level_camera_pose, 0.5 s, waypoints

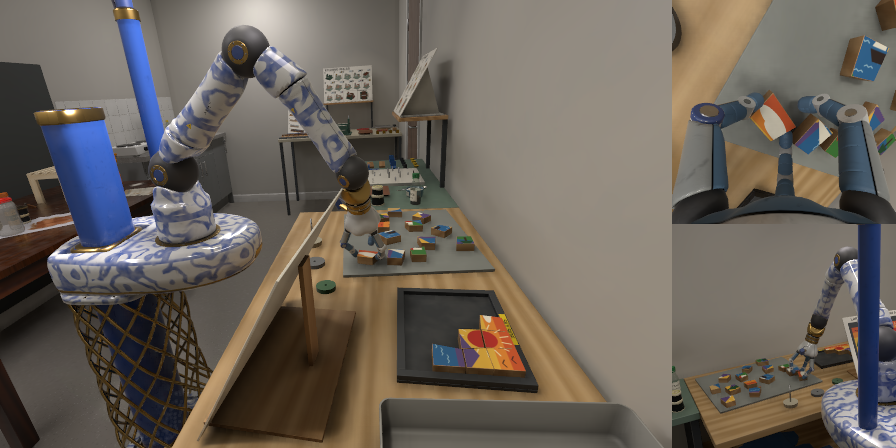R 62 405 869, 14 92 36, 98 -18 8, 48, tips 0 -34 147, 23 13 144, -29 20 146. Base. Camera 448, -2 35 94, 100 6 0
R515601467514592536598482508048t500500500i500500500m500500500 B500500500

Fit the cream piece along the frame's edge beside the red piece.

R521592460518592535598481499035t500505499i502501501m503493499
